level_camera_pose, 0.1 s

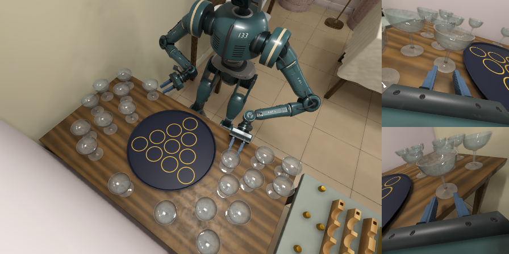R -142 899 814, -85 37 -37, -40 0 92, 38. L 249 897 390, -43 37 -83, -89 0 46, 38. Base. Camera 937, 3 86 51, 100 -3 0
R464725453415537463460500592038 L562724348457537417411500546038 B500500500

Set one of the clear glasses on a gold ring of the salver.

L560725342
